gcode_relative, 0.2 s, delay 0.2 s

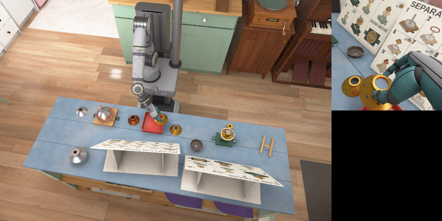R 398 136 141, -17 44 -88, 93 36 0, 20, tips 12 17 104, 13 61 105, 5 37 55. Base. Camera 964 264 1203, -50 -9 -86, -16 99 -1

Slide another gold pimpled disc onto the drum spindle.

G91 G1 X-2.2 Y-45.9 Z7.4 A-0.1 B-0.3 C-3.6 S4.8
